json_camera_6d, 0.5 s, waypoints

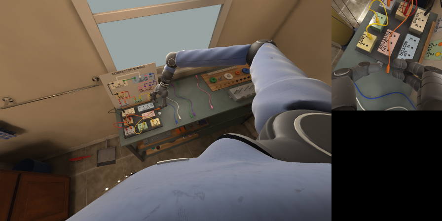R -68 -45 939, -31 71 63, -65 -64 40, 27, tips 0 -26 159, 15 24 160, -15 24 160. Base. Head -19 58. Camera 1734, 0 -52 -85
{"arm": {"position": [-0.068, -0.045, 0.939], "rotation": [-0.689, 0.287, -0.665, -0.654, -0.642, 0.401], "gripper": 0.027, "thumb": [0.000, -0.026, 0.159], "index": [0.015, 0.024, 0.160], "middle": [-0.015, 0.024, 0.160]}, "base": [0.000, 0.000, 0.000], "head": [-0.335, 1.017]}

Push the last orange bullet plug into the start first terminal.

{"arm": {"position": [-0.068, -0.041, 0.946], "rotation": [-0.692, 0.289, -0.661, -0.651, -0.645, 0.400], "gripper": 0.028, "thumb": [0.000, -0.026, 0.159], "index": [0.015, 0.024, 0.160], "middle": [-0.015, 0.025, 0.160]}, "base": [0.000, 0.000, 0.000], "head": [-0.335, 1.016]}
